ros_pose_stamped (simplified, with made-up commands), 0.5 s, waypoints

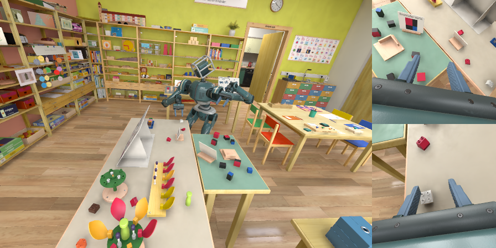R 423 -7 74, 50 51 -70, 71 -70 0, 58. L 416 409 303, 74 -11 -67, -16 -99 -1, 56. Base. Camera 1610 866 695, -75 -49 -44, -58 81 9
right_pose: {position: {x: 0.4229, y: -0.0070, z: 0.0736}, orientation: {x: -0.851, y: -0.357, z: -0.354, w: 0.151}}
right_gripper: {position: 0.0578}
left_pose: {position: {x: 0.4157, y: 0.4093, z: 0.3030}, orientation: {x: 0.910, y: -0.074, z: 0.407, w: 0.027}}
left_gripper: {position: 0.0562}
base: {forward: 0.0000, left: 0.0000, turn_left: 0.000}

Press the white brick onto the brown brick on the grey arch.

right_pose: {position: {x: 0.4006, y: 0.0112, z: 0.0642}, orientation: {x: -0.850, y: -0.363, z: -0.350, w: 0.154}}
left_pose: {position: {x: 0.4156, y: 0.4095, z: 0.3027}, orientation: {x: 0.910, y: -0.074, z: 0.407, w: 0.027}}
